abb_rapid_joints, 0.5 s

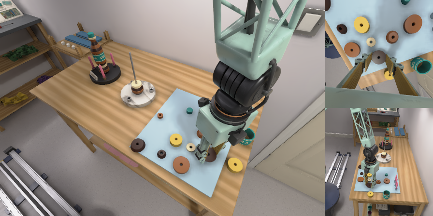R joints 26 43 117 0 20 95, 644 -295 36, 0 0 -100, 87 -50 0, 55. Torso joints 151. Camera 365 -294 567, 53 36 -76, 53 -85 -3
MoveAbsJ [25.6,43.3,116.8,-0.2,19.8,94.6], vmax, fine, tool0;
g_MoveTo 55.3;
Set_torso [151.1];

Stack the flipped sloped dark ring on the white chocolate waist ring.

MoveAbsJ [24.2,38.9,116.8,-0.3,24.2,96.1], vmax, fine, tool0;
g_MoveTo 50.7;
